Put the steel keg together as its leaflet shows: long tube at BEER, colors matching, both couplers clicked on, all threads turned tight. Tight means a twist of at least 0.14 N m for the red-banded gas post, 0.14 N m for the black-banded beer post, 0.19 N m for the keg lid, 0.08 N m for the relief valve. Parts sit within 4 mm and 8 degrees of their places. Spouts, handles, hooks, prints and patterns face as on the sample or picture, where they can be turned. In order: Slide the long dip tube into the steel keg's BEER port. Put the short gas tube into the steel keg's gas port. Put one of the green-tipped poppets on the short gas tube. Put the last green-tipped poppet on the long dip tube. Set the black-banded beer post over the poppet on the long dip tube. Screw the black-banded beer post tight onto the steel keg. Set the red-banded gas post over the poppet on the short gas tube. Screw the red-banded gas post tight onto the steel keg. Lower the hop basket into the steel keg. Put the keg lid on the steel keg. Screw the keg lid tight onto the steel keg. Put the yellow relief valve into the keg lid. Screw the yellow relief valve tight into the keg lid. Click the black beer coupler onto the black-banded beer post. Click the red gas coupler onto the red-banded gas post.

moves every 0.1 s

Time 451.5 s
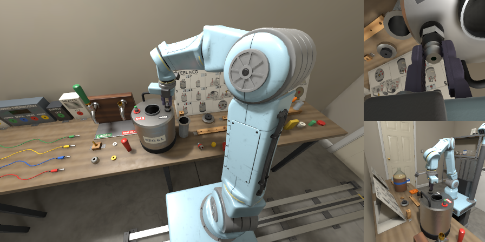C547 R488594360500600500401500516019e536522297

R499500501
hold
hold
R499500500500513500500
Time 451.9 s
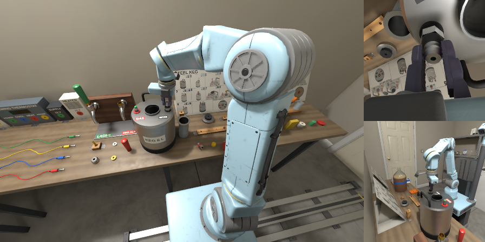C547 R488594360500600500402500518018e535522297

R499500499500527500500
R498500498500538500500
R497500498500546500500
R497500498501550500500
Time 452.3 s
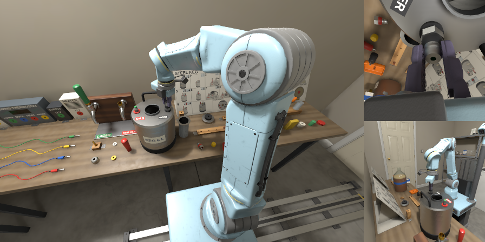C547 R487594359500600499429500571018e534522296

R496500498501550500500
R496500499501550500500
R496500500501551500500
R496500500501550500500
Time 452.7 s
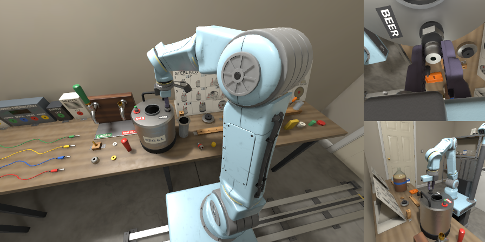C547 R485594358500600500498500600018e532522295

R496500501501550500500
R496500502501550500500
R497500502501550500500
R497500503501550500500
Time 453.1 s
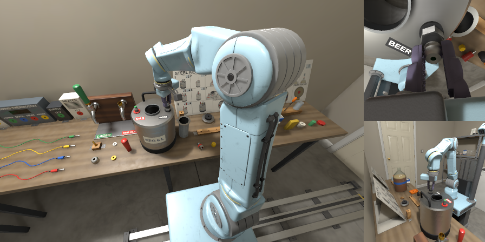C548 R484594359500600500567500575018e530522294

R498500503501550500500
R498500504501550500500
R499500504500550500500
R500500504500550500500
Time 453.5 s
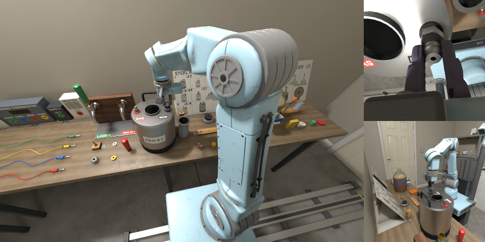C548 R483594360500600500600500508018e528523295

R500500504500551500500
R501500504500552500500
R502500503500552500500
R502500503500552500500
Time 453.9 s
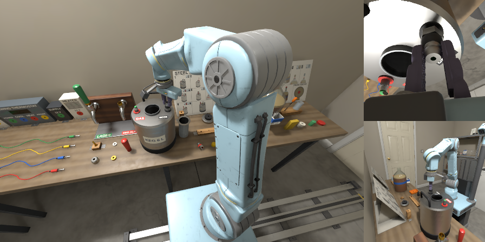C548 R484594362500600500577500436018e526523295

R503500502500553500500
R503500502500553500500
R503500501500552500500
R504500500500552500500
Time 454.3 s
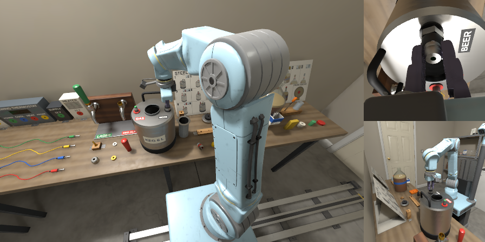C547 R486594363500600500508500400018e525523294

R503500499500552500500
R503500499500551500500
R503500498500550500500
R502500497500550500500
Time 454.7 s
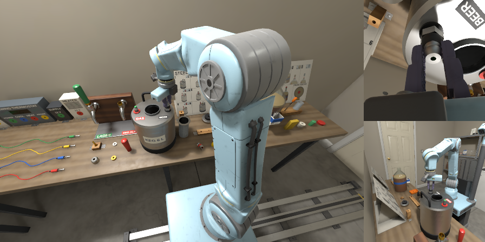C547 R487594362500600500436500423018e524523293

R502500497500550500500
R501500497500542500500
R500500498500532500510
R500500499500519500500
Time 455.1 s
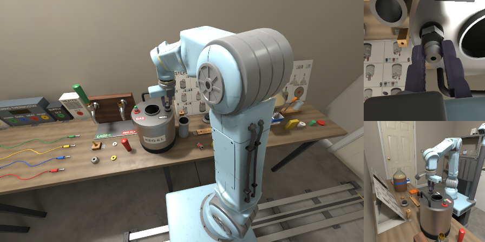C547 R488594361500600499405500470023e523522291

hold
R499500499500501500500
hold
hold
R500500501500487500500
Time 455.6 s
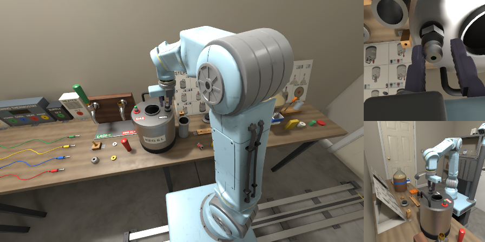C548 R488594361500600500404500471028e523522291

R501500503500472500500
R500500505500461500500
R499500505500455500500
R497500504500451500500
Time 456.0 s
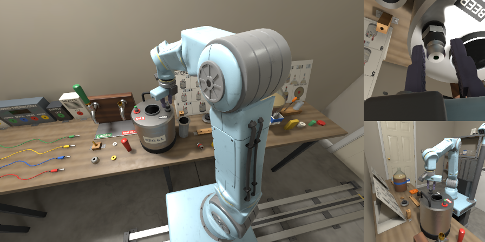C547 R488594363500600500438500421028e524523292

R496500503500449500500
R495500503499448500500
R494500502499449499500
R494500500500449500500
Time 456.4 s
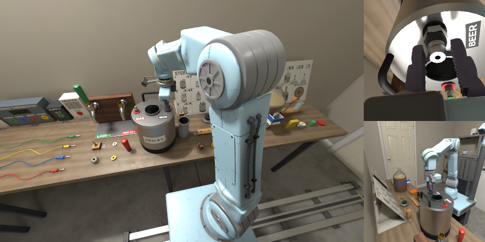C548 R485594364500600500512500401028e524523295

R494500498500448500500
R495500498500449500500
R495500497500449500500
R496500496500449500500
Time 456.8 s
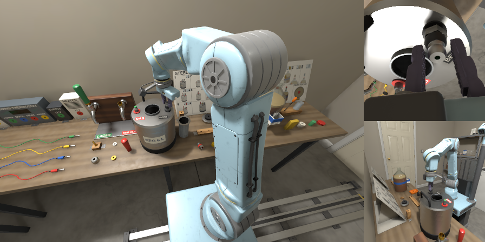C547 R483594362500600500578500438028e525523296

R497500495500448500500
R498500495500449500500
R499500494500448500500
R499500494500449500500
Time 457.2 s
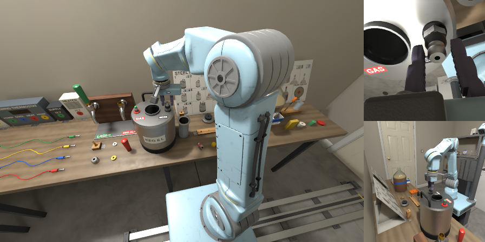C547 R482594360500600500599500511028e527523295

R501500494500450500500
R502500495500450499500
R503500496500450499500
R504500496500451500500
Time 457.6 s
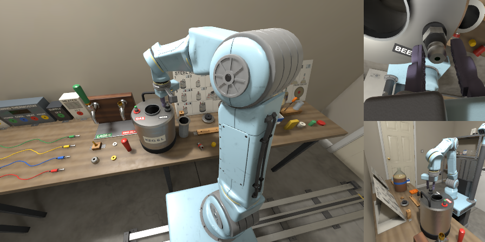C548 R483594358500600500565500576028e529522294

R505500496500451500500
R505500497500451500500
R505500499500451500500
R506500500500451500500
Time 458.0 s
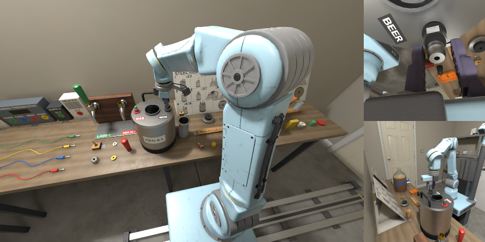C547 R485594357500600500496500600028e532522293

R506500501500451500500
R505500501500451500500
R505500502500451500500
R504500504500451500500
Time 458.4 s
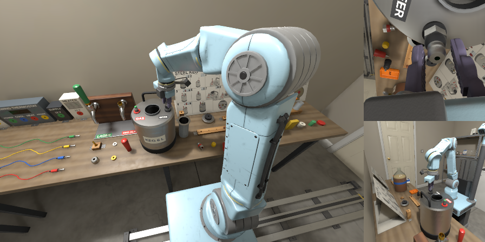C547 R488594358500600500429500571028e534521294

R504500505499451500500
R503500505499451500500
R500500504500457500500
R497500503500467500472
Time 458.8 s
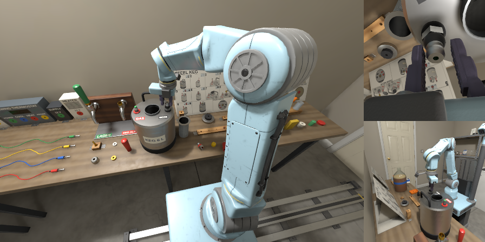C547 R488594360500600500401500511028e535522296

R497500502500480500500
R499500502500492500500
hold
hold
